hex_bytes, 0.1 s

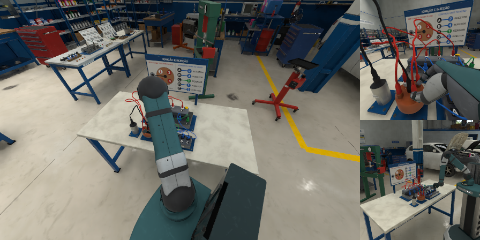R -210 703 599, -65 67 35, 38 -11 92, 12, tips 15 28 125, 15 66 126, 6 43 72. Base. Head -57 46. Camera 1627, 0 71 70, 100 0 0

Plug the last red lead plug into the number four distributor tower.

85F81C7367E37FA819E0B8008008008008008008007FE80C800800800800800
